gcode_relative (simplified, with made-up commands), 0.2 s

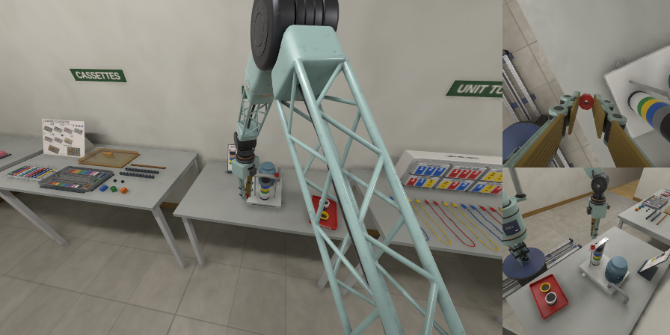R 733 363 164, 1 0 -100, 84 -54 0, 27. Camera 67 224 834, 80 13 -58, 16 -99 0

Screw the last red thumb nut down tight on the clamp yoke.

G91 G1 X12.2 Y-3.6 Z32.9 A0.1 B0.4 C16.2 S15.8
